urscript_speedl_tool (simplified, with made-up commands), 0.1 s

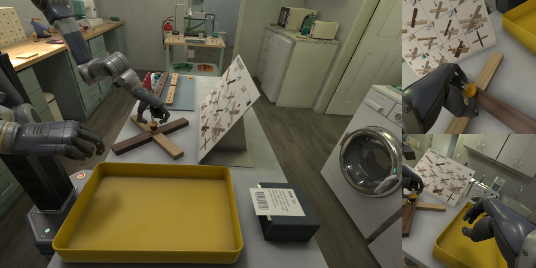R -237 323 356, 38 86 35, 88 -45 15, 12, tips 15 33 124, 24 60 126, 6 60 125, -10 40 66, -21 39 60. L -152 418 625, 2 98 -21, -99 0 -11, 27, tips 17 -18 107, 16 -75 108, 6 -44 70, -10 -41 62, -22 -40 56. Base. Camera 1276, 4 58 81, 100 -6 0

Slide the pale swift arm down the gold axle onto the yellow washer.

right: speedl(in_tool([0.000, 0.000, 0.000, 0.00, 0.00, 0.00]), a=5)
right: rq_move(222)
right: set_thumb([0.000, 0.000, 0.000])
right: set_index([0.000, 0.000, 0.000])
right: set_middle([0.000, 0.000, 0.000])
right: set_ring([0.000, 0.000, 0.000])
right: set_little([0.000, 0.000, 0.000])
left: speedl(in_tool([0.021, -0.003, -0.084, 0.00, 0.00, 0.00]), a=5)
left: rq_move(177)
left: set_thumb([0.000, 0.000, 0.000])
left: set_index([0.000, 0.000, 0.000])
left: set_middle([0.000, 0.000, 0.000])
left: set_ring([0.000, 0.000, 0.000])
left: set_little([0.000, 0.000, 0.000])
set_base([0.000, 0.000, 0.00])
